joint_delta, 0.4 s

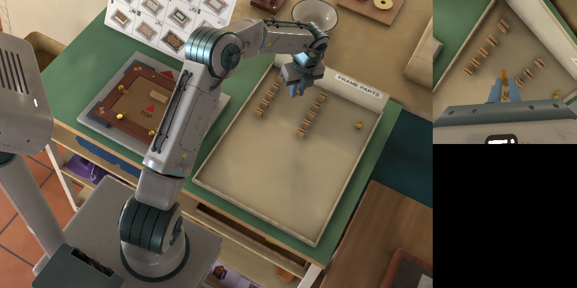R joints -10 52 -32 78 30 58 -74, 670 -94 100, 1 0 -100, 72 -70 1, 14. Torso joints 580. Base. Camera -280 -302 1319, 47 22 -85, 49 -87 4

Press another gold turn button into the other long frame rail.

R421425582613419429268486 T501 B500500500
